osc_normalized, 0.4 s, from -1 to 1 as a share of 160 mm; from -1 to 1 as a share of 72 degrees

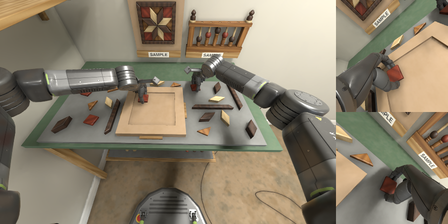R 690 -153 30, 0 0 -100, 99 11 0, 52, tips 15 13 125, 24 80 126, 6 80 125, -10 40 66, -21 39 59. L 580 137 49, 0 -1 -100, -100 -1 0, 47, tips 16 -15 125, 24 -77 126, 6 -77 126, -10 -41 61, -22 -40 55. Base. Head 1 47. Camera 109 1 517, 62 1 -78, 1 -100 0

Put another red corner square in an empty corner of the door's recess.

[0.001, 0.001, 0.002, 0.001, -0.001, 0.007, 0.33, 0.000, -0.012, 0.000, 0.000, -0.036, 0.000, 0.000, 0.000, 0.001, 0.000, 0.000, 0.000, 0.000, 0.000, 0.000, 0.001, 0.001, 0.042, 0.000, 0.000, 0.000, -0.13, -0.001, 0.034, 0.001, 0.000, -0.024, -0.009, 0.000, -0.028, -0.004, 0.000, 0.000, 0.000, 0.000, 0.000, 0.000, 0.000, 0.000, 0.000, 0.000, 0.000]
